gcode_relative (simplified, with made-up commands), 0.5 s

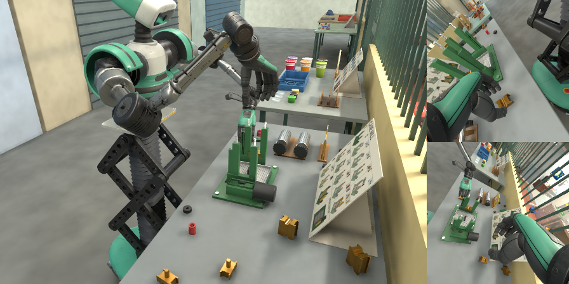R 505 -225 420, -1 0 -100, 34 94 0, 42, tips 15 18 124, 21 75 125, 4 76 126, -12 76 121, -28 78 109. L 357 212 68, -1 0 -100, -12 99 0, 42, tips 15 -18 124, 21 -75 126, 4 -75 125, -12 -76 122, -28 -78 109. Base. Camera 708 -1060 706, -32 84 -44, 93 36 -1

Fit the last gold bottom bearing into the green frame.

T1 G91 G1 X0.0 Y0.0 Z0.0 A0.0 B0.0 C0.0 S42.2
T2 G91 G1 X3.2 Y-4.5 Z-40.0 A0.3 B-0.4 C0.0 S41.9
